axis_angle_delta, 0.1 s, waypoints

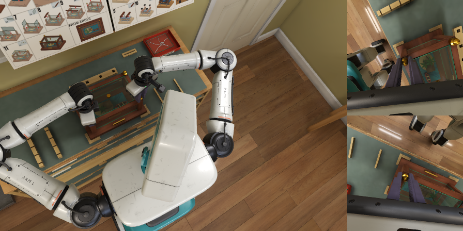R 394 -107 172, 0 0 -100, -33 94 0, 19. L 377 122 173, 0 0 -100, 98 -18 0, 18. Base. Camera -20 146 1237, 24 -30 -92, -45 -87 17

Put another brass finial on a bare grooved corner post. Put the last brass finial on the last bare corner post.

right position: 0.0 0.0 0.0; rotation: -0.92 -0.39 -0.03 0.1; gripper: 0.0
left position: 0.0 0.0 0.0; rotation: 0.14 0.37 -0.92 0.6; gripper: 0.0
base: 0.0 0.0 0.0
